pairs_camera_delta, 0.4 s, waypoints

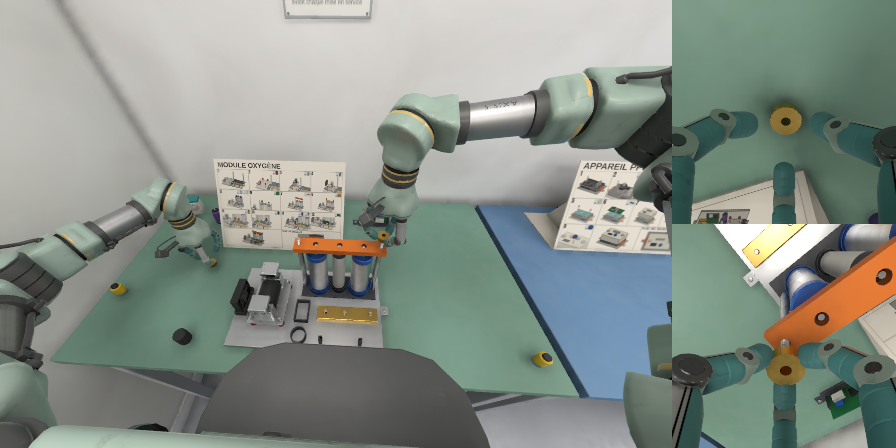R 108 26 500, -1 70 72, -33 -68 66, 21, tips 0 -18 145, 16 10 146, -16 10 146. L -407 100 710, 0 70 72, -100 5 -5, 44, tips 0 30 147, 26 -15 146, -26 -15 147. Base. Camera 1491, 0 -70 -72

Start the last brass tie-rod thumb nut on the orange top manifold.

R: position x=+0 y=+3 z=+2 rotation rx=+0.4 ry=+0.0 rz=+0.0 grip=-15 thumb thumb_x=+0 thumb_y=+12 thumb_z=-6 index index_x=-19 index_y=-11 index_z=-11 middle middle_x=+17 middle_y=-7 middle_z=-8 | L: position x=-2 y=+17 z=+16 rotation rx=-0.1 ry=+0.1 rz=+0.0 grip=-2 thumb thumb_x=+0 thumb_y=-2 thumb_z=+0 index index_x=-1 index_y=+1 index_z=+0 middle middle_x=+2 middle_y=+1 middle_z=+0 | base forward=+0 left=+0 turn_left=+0.0
